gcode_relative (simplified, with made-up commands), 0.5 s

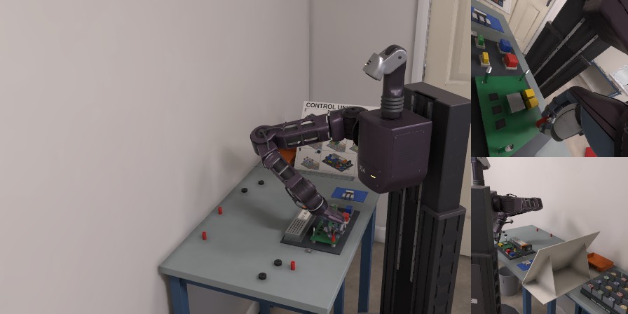R 227 -21 50, -1 2 -100, -97 26 1, 6, tips 12 29 104, 19 49 105, 6 48 105, -9 36 47, -18 35 43. Base. Camera 975 1242 992, -29 -86 -41, -94 34 -5

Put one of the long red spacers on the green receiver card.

G91 G1 X0.2 Y0.4 Z-3.0 A0.0 B0.0 C0.0 S0.0
M100 (thumb) 0.1 -1.5 0.3
M100 (index) 0.3 1.5 1.2
M100 (middle) -0.3 1.2 0.8
